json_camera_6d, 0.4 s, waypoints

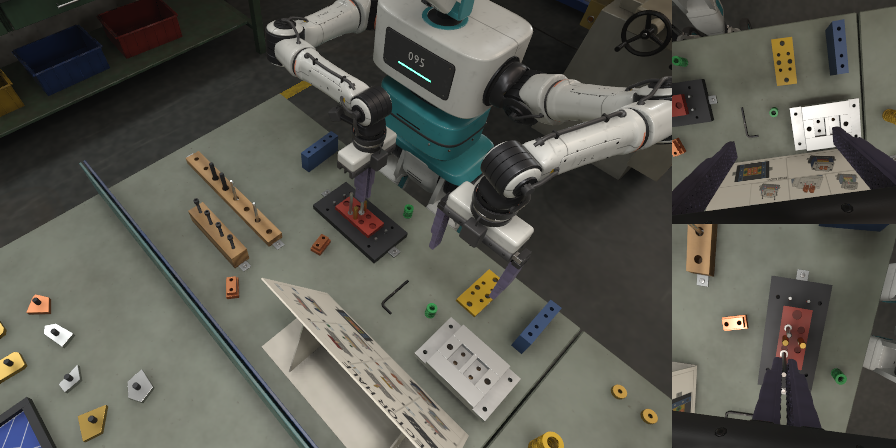R 63 -71 1072, -1 58 81, 74 -55 40, 7. L 234 75 833, -1 58 82, 67 61 -42, 128. Base. Camera 983, 1 -58 -82
{"right": {"position": [0.063, -0.071, 1.072], "rotation": [-0.677, -0.603, 0.421, 0.736, -0.546, 0.401], "gripper": 0.007}, "left": {"position": [0.234, 0.075, 0.833], "rotation": [0.738, -0.548, 0.393, 0.675, 0.606, -0.422], "gripper": 0.128}, "base": [0.000, 0.000, 0.000]}

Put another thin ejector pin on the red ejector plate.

{"right": {"position": [0.064, -0.053, 1.096], "rotation": [-0.678, -0.601, 0.424, 0.735, -0.548, 0.398], "gripper": 0.000}, "left": {"position": [0.234, 0.075, 0.833], "rotation": [0.738, -0.548, 0.393, 0.674, 0.606, -0.422], "gripper": 0.128}, "base": [0.000, 0.000, 0.000]}
